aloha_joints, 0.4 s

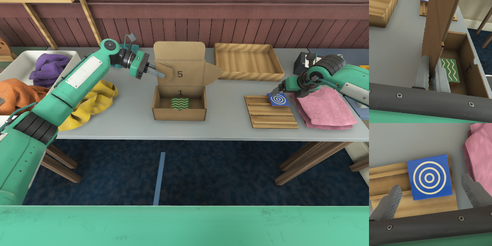R joints 73 67 -82 99 -113 62 -143, 649 -434 835, 43 0 -90, -1 -100 -1, 96. L joints 58 30 -51 69 119 -75 107, 694 91 904, -10 -91 -40, -99 11 1, 6. Torso joints 561. Base. Head 0 54. Camera 127 -1 1342, 59 0 -81, 0 -100 0
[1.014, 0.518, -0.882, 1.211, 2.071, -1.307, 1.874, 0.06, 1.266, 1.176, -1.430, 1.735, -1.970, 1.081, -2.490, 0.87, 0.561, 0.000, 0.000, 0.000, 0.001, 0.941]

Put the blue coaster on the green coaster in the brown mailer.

[1.016, 0.518, -0.884, 1.212, 2.069, -1.308, 1.878, 0.00, 1.210, 1.119, -1.448, 1.655, -2.010, 1.011, -2.489, 0.87, 0.561, 0.000, 0.000, 0.000, 0.001, 0.941]
